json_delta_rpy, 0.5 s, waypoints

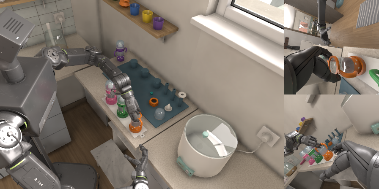R 498 -47 91, -64 76 -13, 76 65 0, 76, tips 13 -5 105, 18 83 105, 3 84 105, -10 84 102, -24 84 88. L 495 150 119, 44 8 -90, -19 98 0, 52, tips 12 -5 104, 20 -69 105, 6 -71 105, -9 -36 47, -18 -35 43. Base. Camera 516 -572 1028, 0 70 -72, 100 5 5

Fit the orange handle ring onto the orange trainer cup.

{"right": {"position": {"x": 0.2, "y": -0.2, "z": -0.1}, "thumb": {"thumb_x": 0.1, "thumb_y": -0.3, "thumb_z": 0.2}, "middle": {"middle_x": 0.1, "middle_y": 0.5, "middle_z": -0.1}, "ring": {"ring_x": 0.0, "ring_y": -0.3, "ring_z": -0.1}, "little": {"little_x": 0.1, "little_y": 0.3, "little_z": -0.2}}, "left": {"position": {"x": -0.3, "y": -0.7, "z": -21.8}, "rotation": {"roll": 0.0, "pitch": -0.4, "yaw": 0.1}, "grip": 0.47, "thumb": {"thumb_x": 2.0, "thumb_y": -22.0, "thumb_z": -2.0}, "index": {"index_x": -0.9, "index_y": 9.5, "index_z": -0.9}, "middle": {"middle_x": -0.8, "middle_y": 11.6, "middle_z": -1.9}, "ring": {"ring_x": -0.1, "ring_y": -0.2, "ring_z": -0.1}, "little": {"little_x": 0.3, "little_y": 0.0, "little_z": -0.1}}}
